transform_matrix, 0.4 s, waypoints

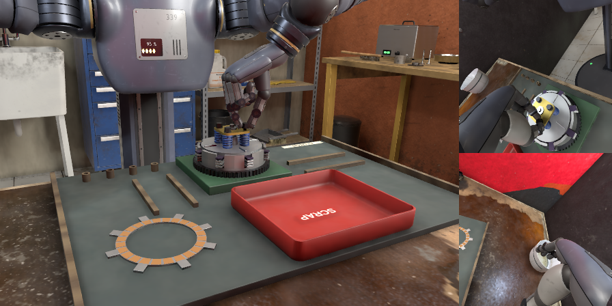R 461 -345 297, 0 0 -100, 92 -39 0, 96, tips 15 -12 123, 21 106 124, 4 106 125, -13 107 122, -28 104 102. L 461 59 109, 0 1 -100, 39 92 1, 0, tips 15 -36 124, 16 -56 125, 7 -44 64, -10 -41 57, -22 -41 51. Camera 1061 -232 268, -87 38 -31, 40 92 2
right matrix: 0.386 0.923 0.001 0.461 0.923 -0.386 0.001 -0.345 0.001 0.001 -1.000 0.297; gripper: 0.096; thumb: 0.015 -0.012 0.123; index: 0.021 0.106 0.124; middle: 0.004 0.106 0.125; ring: -0.013 0.107 0.122; little: -0.028 0.104 0.102
left matrix: -0.921 0.390 -0.001 0.461 0.390 0.921 0.013 0.059 0.006 0.012 -1.000 0.109; gripper: 0.000; thumb: 0.015 -0.036 0.124; index: 0.016 -0.056 0.125; middle: 0.007 -0.044 0.064; ring: -0.010 -0.041 0.057; little: -0.022 -0.041 0.051

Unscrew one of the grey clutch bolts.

right matrix: 0.385 0.923 0.001 0.461 0.923 -0.385 0.000 -0.346 0.001 0.001 -1.000 0.297
left matrix: -0.965 -0.261 -0.001 0.462 -0.261 0.965 0.002 0.058 0.000 0.003 -1.000 0.109; thumb: 0.017 -0.049 0.120; index: 0.018 -0.044 0.121; middle: 0.006 -0.044 0.063; ring: -0.010 -0.042 0.056; little: -0.022 -0.042 0.051
